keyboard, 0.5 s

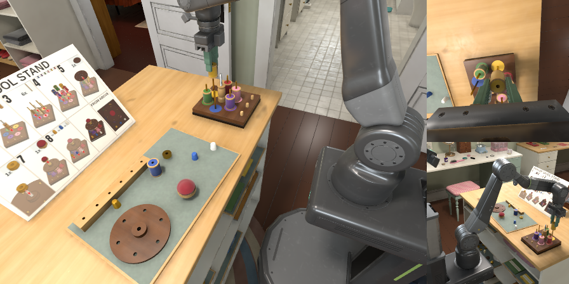R -30 394 762, 0 100 0, 50 0 87, 30. Base. Camera 541, -5 71 70, 100 6 0

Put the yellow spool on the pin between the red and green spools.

> f36 s1 x8
